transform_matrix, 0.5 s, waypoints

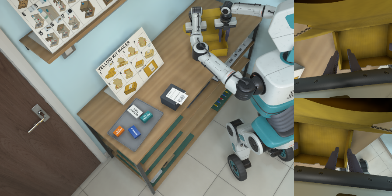R 564 49 85, 1 0 -100, -35 -94 0, 30. L 626 223 85, 2 2 -100, -34 -94 -2, 31. Base. Camera -531 778 1400, 56 -6 -83, -34 -93 -15
right matrix: 0.938 -0.346 0.009 0.564 -0.346 -0.938 -0.004 0.049 0.010 0.001 -1.000 0.085; gripper: 0.030
left matrix: 0.939 -0.342 0.021 0.626 -0.343 -0.939 0.018 0.223 0.014 -0.024 -1.000 0.085; gripper: 0.031
base: 0.000 0.000 0.000

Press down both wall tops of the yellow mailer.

right matrix: 0.939 -0.343 0.003 0.548 -0.343 -0.939 0.002 0.034 0.002 -0.003 -1.000 0.115; gripper: 0.036
left matrix: 0.940 -0.340 0.005 0.620 -0.340 -0.940 0.006 0.236 0.002 -0.007 -1.000 0.105; gripper: 0.037
